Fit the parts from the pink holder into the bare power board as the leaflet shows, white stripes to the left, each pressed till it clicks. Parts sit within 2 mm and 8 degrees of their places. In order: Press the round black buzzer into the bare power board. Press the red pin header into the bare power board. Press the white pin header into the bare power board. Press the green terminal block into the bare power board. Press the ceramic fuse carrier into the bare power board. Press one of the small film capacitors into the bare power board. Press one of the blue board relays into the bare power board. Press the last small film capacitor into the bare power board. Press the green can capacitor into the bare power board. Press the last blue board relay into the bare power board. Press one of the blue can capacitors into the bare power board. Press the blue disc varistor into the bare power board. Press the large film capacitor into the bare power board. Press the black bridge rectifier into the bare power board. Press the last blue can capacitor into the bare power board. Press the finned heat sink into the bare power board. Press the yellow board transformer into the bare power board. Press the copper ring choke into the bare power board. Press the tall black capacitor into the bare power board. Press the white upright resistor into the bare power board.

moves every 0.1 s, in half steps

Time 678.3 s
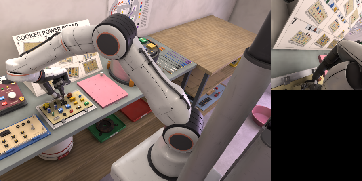C540 R435684448538593504507493600002t522551676i522584678m510564589r485561579l469559572e495568385

R503508499
R504512500
R504514500
R504516500501500498500
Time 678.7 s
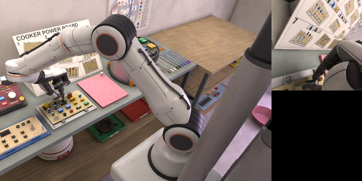C540 R434685448538593504507493600001t520551676i522584677m510564589r485561579l469559572e495568385

R504516500
R506514500
R506502500
R508496501
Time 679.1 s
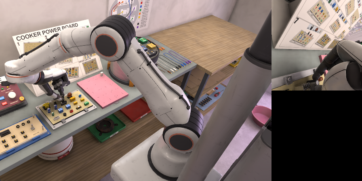C540 R434686448538592504507493600001t520551676i523583677m510564589r485561579l469559572e494569385

R506496500
hold
hold
R506494500t504510497i501490497
